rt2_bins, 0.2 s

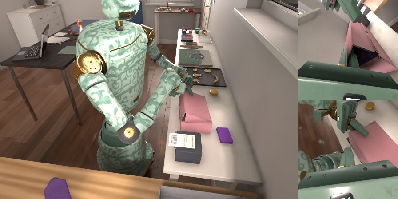R 369 79 143, -5 65 -76, 100 8 0, 0. L 426 142 109, 61 -78 -13, -34 -11 -94, 7. Base. Camera 644 -722 713, -39 70 -59, 88 48 -1

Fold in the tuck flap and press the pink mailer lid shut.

0 147 129 136 128 128 128 255 128 128 128 128 128 128 254 128 128 128
